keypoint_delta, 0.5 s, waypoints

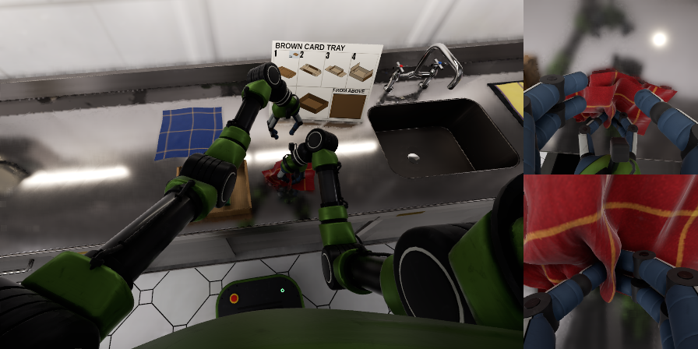R 108 795 416, 0 100 1, 99 0 15, 1, tips 0 -11 145, 12 8 146, -12 6 146. L 80 680 549, 2 99 -10, 99 0 15, 40, tips 0 29 146, 12 -28 147, -12 -28 147. Base. Camera 813, 0 88 48, 100 0 0

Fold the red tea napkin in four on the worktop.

R503479485499497530490497529t500510496i500493497m500493497 L502491501495500498504500499t500500500i500500500m500500500 B500500500
